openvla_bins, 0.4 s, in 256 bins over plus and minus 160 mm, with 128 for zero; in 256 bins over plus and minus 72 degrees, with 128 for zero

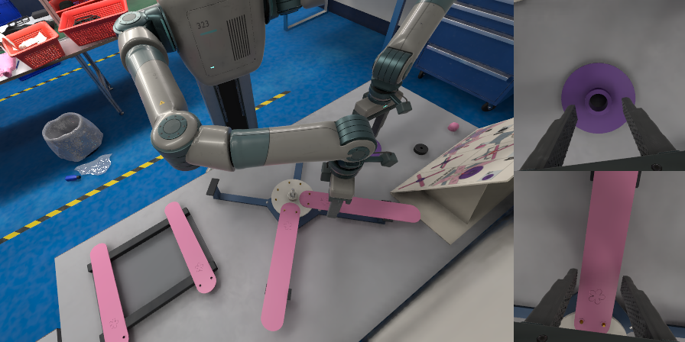R 210 86 657, 12 57 82, -22 82 -53, 64. L 359 -110 792, 12 56 82, -88 43 -17, 66. Base. Camera 680, -12 -57 -82

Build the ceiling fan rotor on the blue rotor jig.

125 115 109 128 128 128 127 128 128 128 128 128 128 132 128 128 128
